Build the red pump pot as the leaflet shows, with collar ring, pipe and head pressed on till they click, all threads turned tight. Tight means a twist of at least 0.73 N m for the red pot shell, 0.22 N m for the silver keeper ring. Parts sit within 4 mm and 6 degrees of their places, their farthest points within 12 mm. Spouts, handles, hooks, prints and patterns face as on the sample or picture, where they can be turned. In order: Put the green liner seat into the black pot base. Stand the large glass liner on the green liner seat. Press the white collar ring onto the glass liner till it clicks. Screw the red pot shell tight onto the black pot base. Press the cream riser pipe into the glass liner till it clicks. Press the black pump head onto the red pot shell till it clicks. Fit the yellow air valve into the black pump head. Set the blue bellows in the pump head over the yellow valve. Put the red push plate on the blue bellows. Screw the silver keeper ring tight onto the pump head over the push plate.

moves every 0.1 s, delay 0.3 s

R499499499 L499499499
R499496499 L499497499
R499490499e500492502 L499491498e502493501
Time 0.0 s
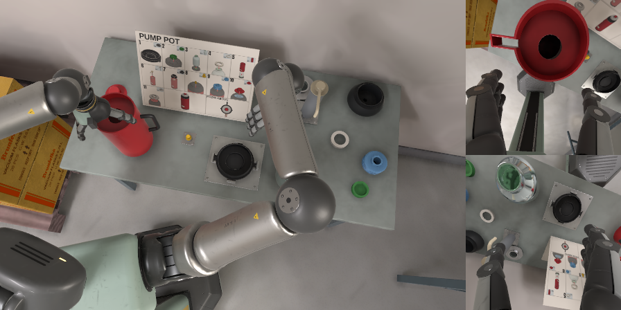C572 R530728353499600500402499479126t500425645i523574647m500574647r477574647e530642278 L408730351499600499598501521126t500576645i523426647m500426647r477426647e353644299

R499483498e500484502 L499483498e501484501
R499476498e499478502 L499476498e502479500
R499473498e498478502 L499474498e503478499
R499475499e498478502 L499475499e503479500
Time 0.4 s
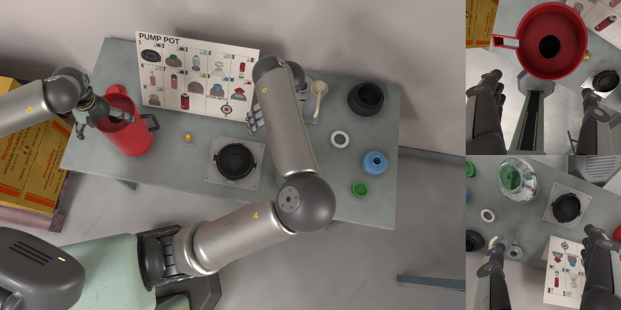C572 R530726354499600500402499479126t500425645i523574647m500574647r477574647e530641278 L408727351499600499598501521126t500576645i523426647m500426647r477426647e353642299

R499477499e499479503 L499478499e503480501
R499479499e500480503 L500479499e502480501
R499479499e500480502 L499480499e502481501
R500480498e500480502 L499480498e502481501
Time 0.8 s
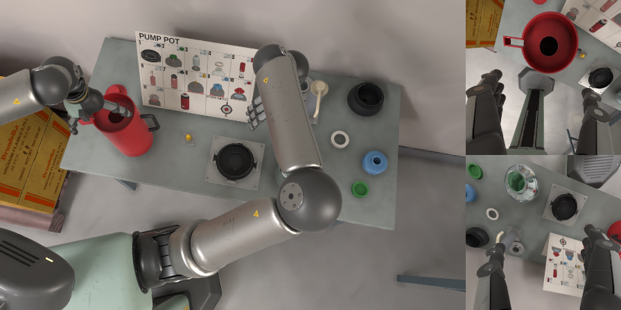C572 R530715353499600500402499479126t500425645i523574647m500574647r477574647e530631277 L408717351499600499598501521126t500576645i523426647m500426647r477426647e353633298

R499482498e501482502 L499483498e501482502
R499488498e503487503 L499489498e500487504
R499495499 L499496499
hold
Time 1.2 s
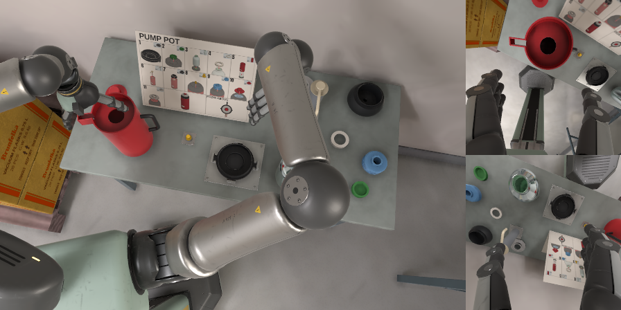C572 R531707353499600500402499479126t500425645i523574647m500574647r477574647e530622277 L408708351499600499598501521126t500576645i523426647m500426647r477426647e353624298

hold
hold
hold
B500498499
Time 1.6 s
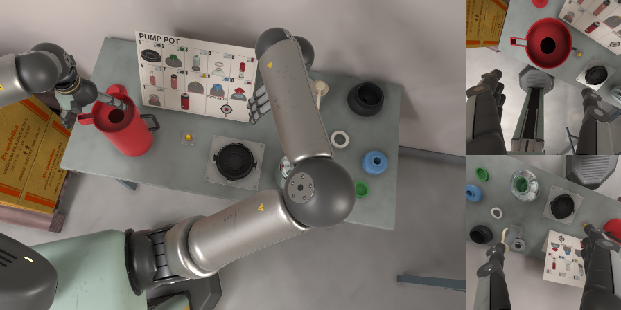C572 R531705353499600500402499479126t500425645i523574647m500574647r477574647e531619278 L408707351499600499598501521126t500576645i523426647m500426647r477426647e353620299

B499491495
B498481489
B496470482
B495460477
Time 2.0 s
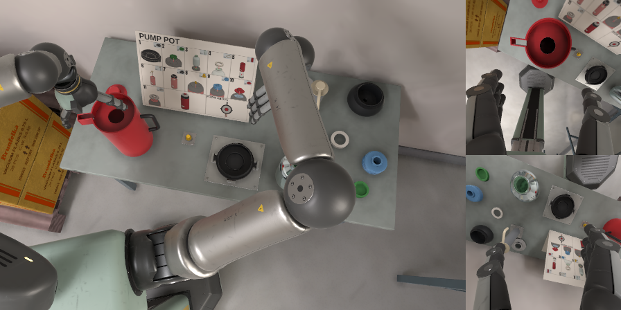C572 R531705353499600500402499479126t500425645i523574647m500574647r477574647e531619278 L408706351500600499598501520126t500576645i523426647m500426647r477426647e353620299

B494452473
B494447470
B493444467
B492444467
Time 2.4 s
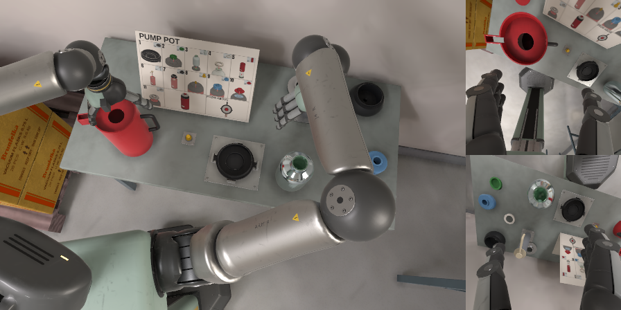C572 R552705347500600500401499485126t500425645i523574647m500574647r477574647e545619273 L429707352500600499599500515126t500576645i523426647m500426647r477426647e369620303

B492445468
B493448470
B494453472
B495461476
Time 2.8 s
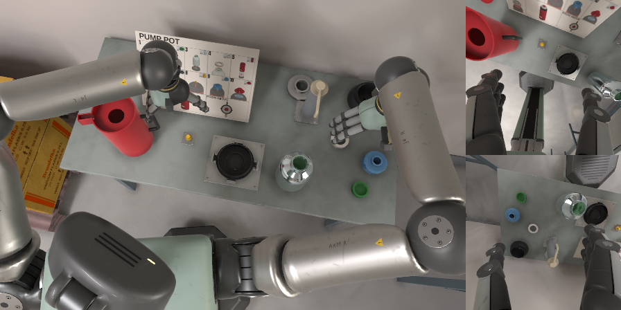C572 R589705335499600500400499495126t500425645i523574647m500574647r477574647e573619262 L467707352499600499600501505126t500576645i523426647m500426647r477426647e400620309

B496468481
B498478488
R496498499 L496499499 B499489494
hold
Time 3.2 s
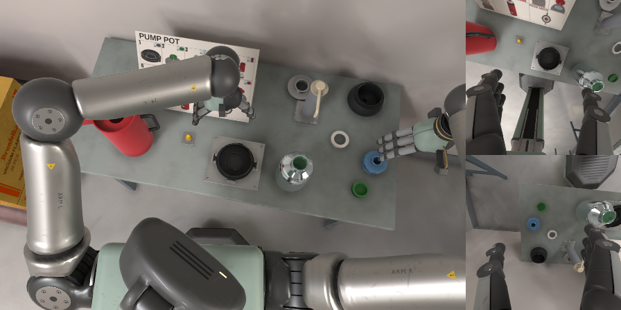C572 R616705322499600500400499503126t500425645i523574647m500574647r477574647e596619249 L496706349499600499600501497126t500576645i523426647m500426647r477426647e427620311

hold
hold
hold
hold
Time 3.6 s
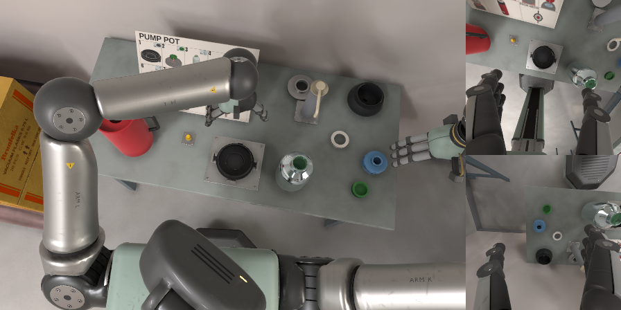C572 R621705319499600500400499504126t500425645i523574647m500574647r477574647e602618246 L502706348499600499600501495126t500576645i523426647m500426647r477426647e435620311

hold
hold
hold
hold
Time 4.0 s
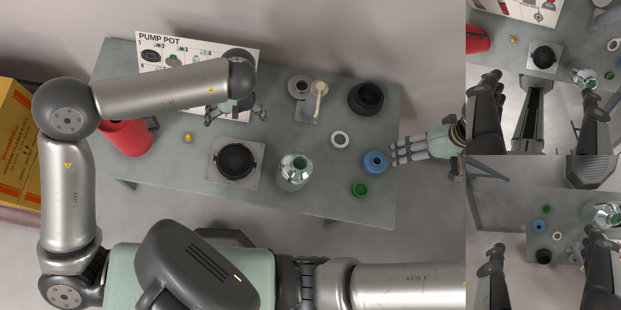C572 R621705319499600500400499504126t500425645i523574647m500574647r477574647e602619246 L502707348499600499600501495126t500576645i523426647m500426647r477426647e436620311

hold
L495500498
L489501498500499500500
L478503498500494500500
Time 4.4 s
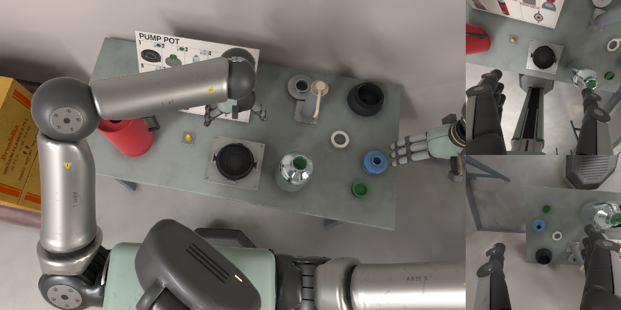C572 R621705319499600500400499504126t500425645i523574647m500574647r477574647e602619246 L501706348499600499600501495126t500576645i523426647m500426647r477426647e435620311

L469504498500487500500
L459506497500477499500
L451507497500469499500
L446508497500461500500e453504499
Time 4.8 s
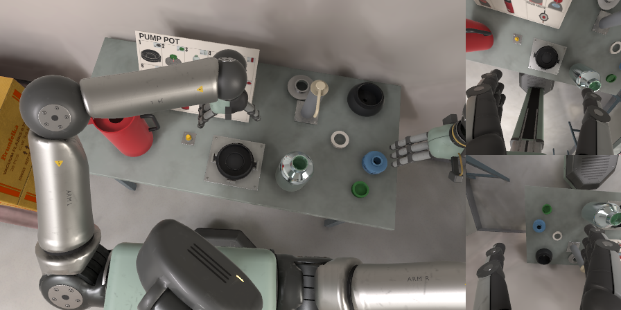C572 R621705319499600500400499504126t500425645i523574647m500574647r477574647e602619246 L495708347499600499600501502126t500576645i523426647m500426647r477426647e431620312

L445508497500455500500e454502493
L447507496500451500500e454507494
L448508496499450500500e457506491
L449508497499450500500e460504487
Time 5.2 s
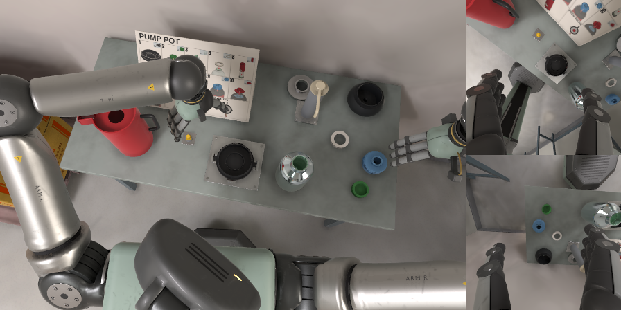C572 R621705319499600500400499504126t500425645i523574647m500574647r477574647e602619246 L474711347500600500586500550126t500576645i523426647m500426647r477426647e411622314

L449507498500449500500e460508486
L448508497500449500500e460514487
L446509497500448500500e462511482
L446508497500450500500e465508478
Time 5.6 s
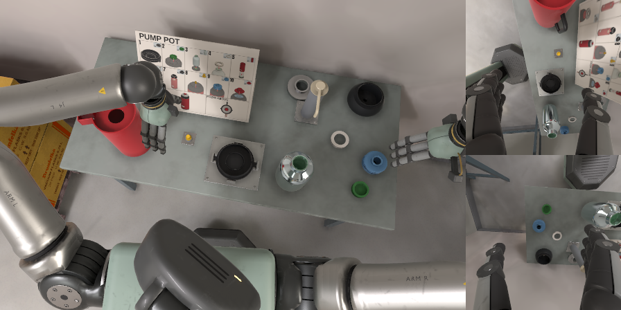C572 R621705319499600500400499504126t500425645i523574647m500574647r477574647e602619246 L455714345501600499537500593126t500576645i523426647m500426647r477426647e390625309

L446507497500453500500e466512479
L447508497500458500500e467516480
L449508497500464500500
L457507497499474501500
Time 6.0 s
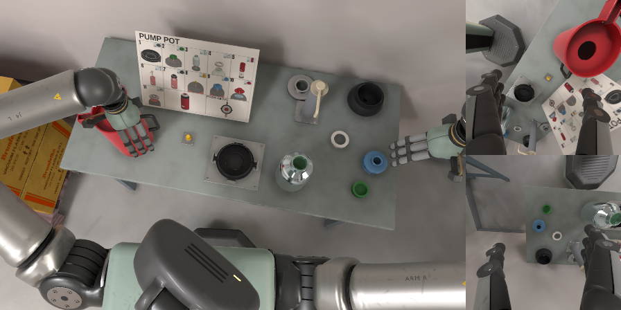C572 R621705319499600500400499504126t500425645i523574647m500574647r477574647e602619246 L429719344501600500455500589126t500576645i523426647m500426647r477426647e373630300

L466505498499483501500
L476503499500491501500
L486501499
L493500498
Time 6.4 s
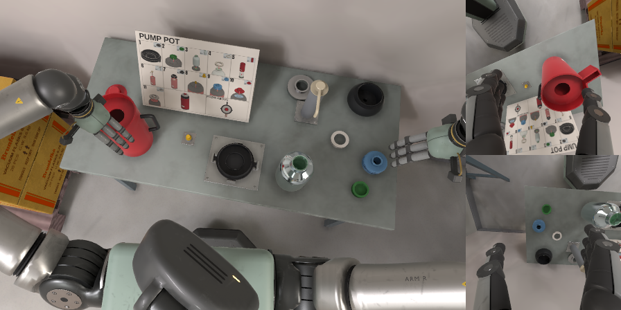C572 R621705319499600500400499504126t500425645i523574647m500574647r477574647e602619246 L409722343500600500418501558126t500576645i523426647m500426647r477426647e359637292

hold
hold
hold
hold
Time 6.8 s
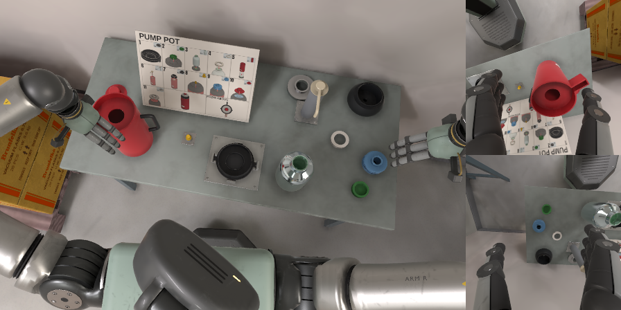C572 R621705319499600500400499504126t500425645i523574647m500574647r477574647e602619246 L403723343500600500416500554126t500576645i523426647m500426647r477426647e355640289

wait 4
R498499500501499501500
R496499502502497502500
R494498504504495503500
R492498506505493504500e502502495
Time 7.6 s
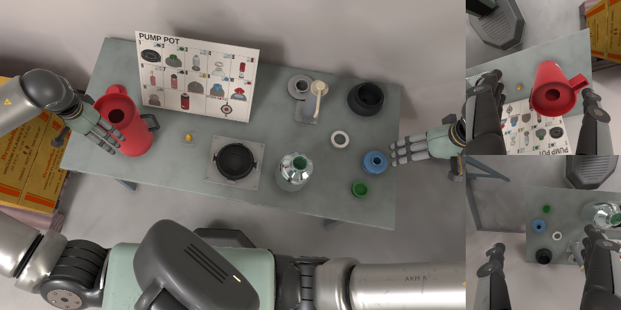C572 R621705319499600500400499504126t500425645i523574647m500574647r477574647e602619246 L403723343500600500416500554126t500576645i523426647m500426647r477426647e355640289

R489497507506492505500e502502493
R487495508508490505500e504504491
R486495508509489506500e506507488
R486495508510490507500e507509487
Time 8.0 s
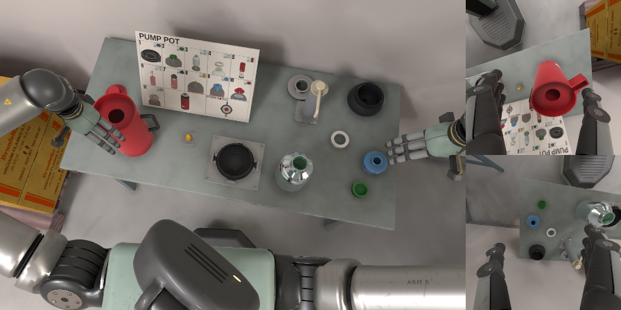C572 R618704322494600506400494495126t500425645i523574647m500574647r477574647e603620244 L404723343500600500416500554126t500576645i523426647m500426647r477426647e355640289

R487495506510491507500e508511486
R490496503509493507500e510513486
R494499500508497508500e511516485
R497503497506501509500 L500499499
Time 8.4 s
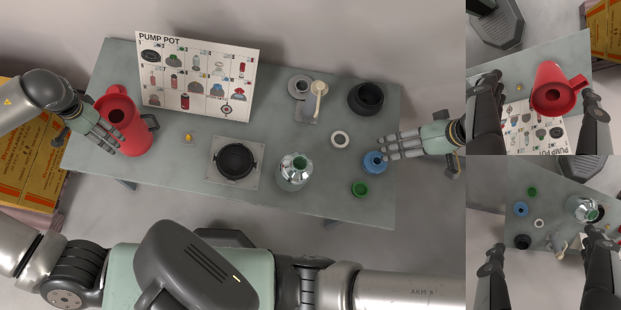C572 R612702326483597517403486479126t500425645i523574647m500574647r477574647e605622239 L403723343500600500416500554126t500576645i523426647m500426647r477426647e355640289

R500508494504503509500
R501511493503505509500
R500514493502507510500
R497516494502507510500e514530489
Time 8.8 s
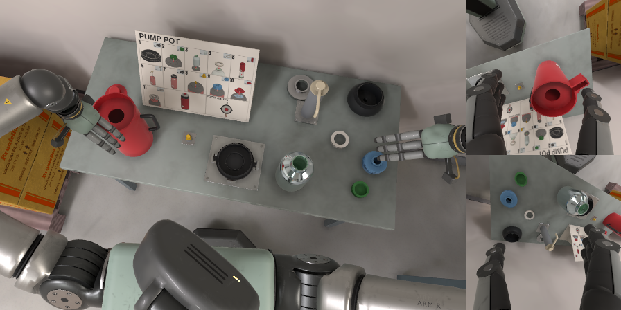C572 R609703326470592527406477474126t500425645i523574647m500574647r477574647e610629232 L404723343500600500416500554126t500576645i523426647m500426647r477426647e355640289

R493517497501505511500e515532492
R490517499501504512500e514533496
R487518502501504511500e512532498 L499500499
R482518505500503511500e512533502
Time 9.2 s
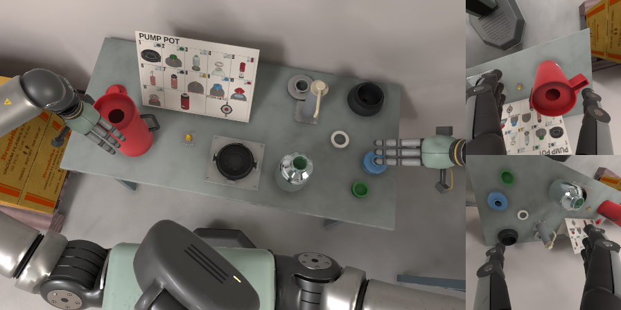C572 R609709324460585533409464482126t500425645i523574647m500574647r477574647e616640225 L404723343500600500416500554126t500576645i523426647m500426647r477426647e355640289

R477516507499501512500e512534507
R473515509499500512500e511534509
R471514511499499510500e509531513
R468512513499498510500e507528518
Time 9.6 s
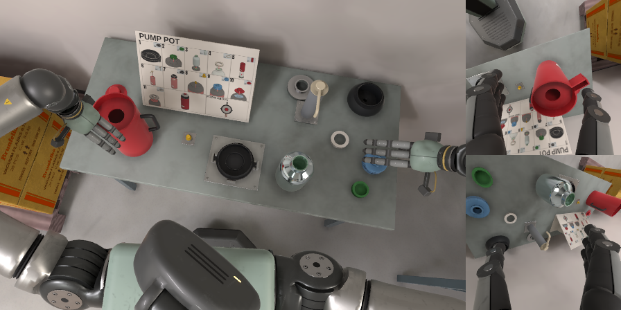C572 R602717326447577535416448486126t500425645i523574647m500574647r477574647e621654224 L404723343500600500416500554126t500576645i523426647m500426647r477426647e355640289

R464509514498496509500e508526522
R462506514498495508500e506526526
R460504514498495507500e504523527
R460501514498494505500
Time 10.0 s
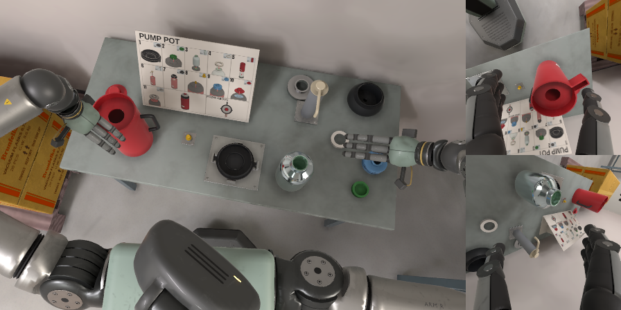C572 R589723332434568532426435486126t500425645i523574647m500574647r477574647e625668230 L404723343500600500416500554126t500576645i523426647m500426647r477426647e355640289

R459500513497493503500
R461499511496493502500
R462499509496493501500e498505534
R466499506495494498500e496496533 Le500498501
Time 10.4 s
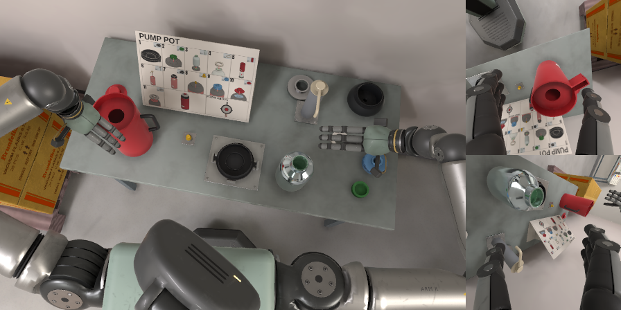C572 R572724338426563524433428482126t500425645i523574647m500574647r477574647e627677241 L404723343500600500416500554126t500576645i523426647m500426647r477426647e355640289

R469499504494495496500e495492533
R472499503493495494500e493488534
R476500502493496492500e492483532
R482498502494497490500e490480530
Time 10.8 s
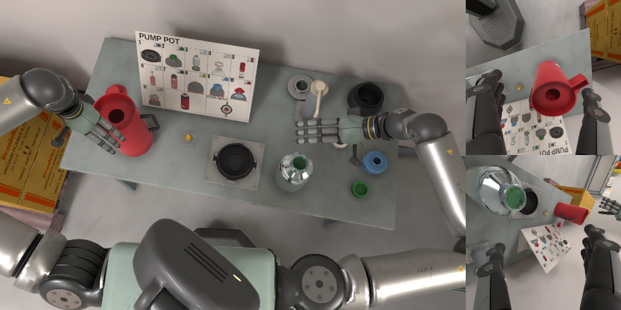C572 R556724342425565512434427481126t500425645i523574647m500574647r477574647e626679255 L404723343500600500416500554126t500576645i523426647m500426647r477426647e355640289

R486497501494498489500e490476527
R491498500495499489500e489476523
R496497499496500488500e488473519
R501496499496501487500e487471517
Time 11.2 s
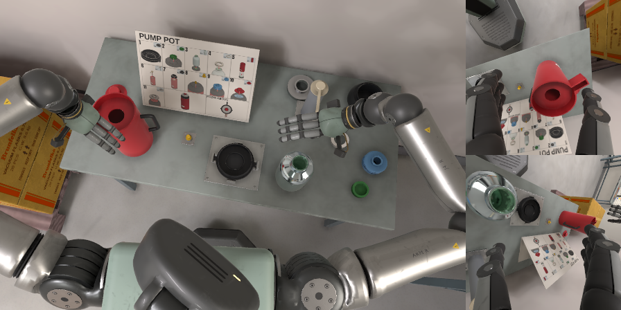C572 R547725343433574501427434484126t500425645i523574647m500574647r477574647e623672268 L403723343500600500416500554126t500576645i523426647m500426647r477426647e355640288

R505496500496502486500e487471515
R509495500497504486500e486471512
R512494500497505486500e486471509
R515493499498505486500e486472506
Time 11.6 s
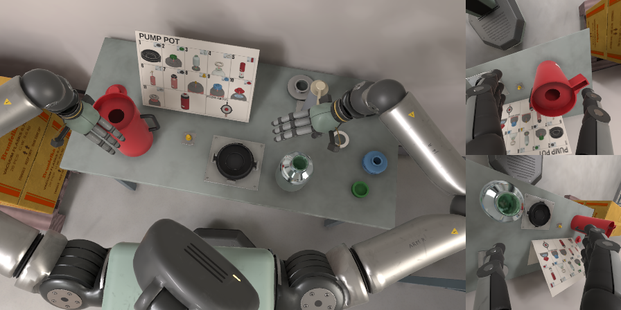C572 R546724343448585495415448489126t500425645i523574647m500574647r477574647e618661276 L403723343500600500416500554126t500576645i523426647m500426647r477426647e355640288

R517492499499506486500e486473504
R519490499499506487500e487474502
R519490499500506488500e487475500
R519490499500507488500e487477499
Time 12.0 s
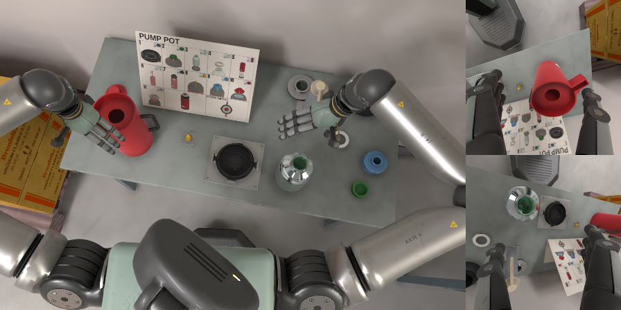C572 R553722343467594495406466497126t500425645i523574647m500574647r477574647e613649279 L403723343500600500416500554126t500576645i523426647m500426647r477426647e355640288

R518489498500507489500e488479499
R517488499500506491500e489481498
R516489498501505492500e490484497
R514490498501505493500e491486497
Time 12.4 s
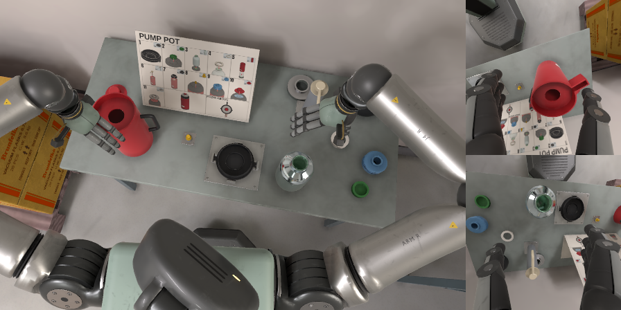C572 R561718343484599497402484507126t500425645i523574647m500574647r477574647e608638278 L403723343500600500416500554126t500576645i523426647m500426647r477426647e355640288

R512491498501504494500e492488498
R510493498501504495500e493491499
R508495498500503496500e495493500
R505495498500502497500e496495501
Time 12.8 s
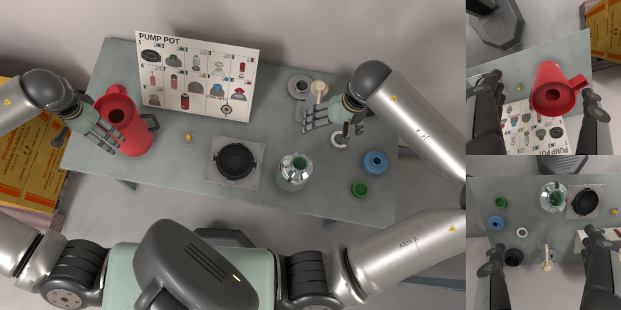C572 R568714343495600499401495515126t500425645i523574647m500574647r477574647e604631276 L403723343500600500416500554126t500576645i523426647m500426647r477426647e355640288

Re497497501
hold
hold
hold
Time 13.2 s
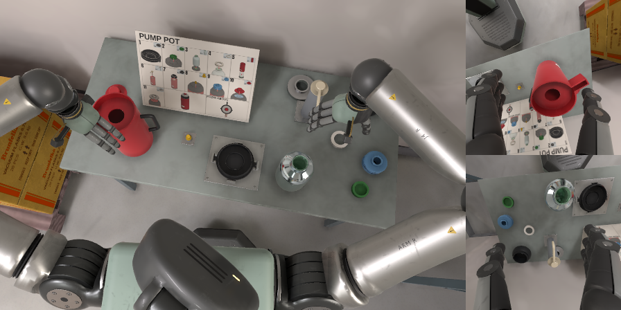C572 R571712343500600500402500519126t500425645i523574647m500574647r477574647e602628275 L403723343500600500416500554126t500576645i523426647m500426647r477426647e355640289

hold
hold
R500499498
hold
R500499498
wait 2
R503503497t500502500i500498500m500498500r500498500
R505508496t500506500i500494500m500494500r500494500
R509514494t500509500i500491500m500491500r500491500
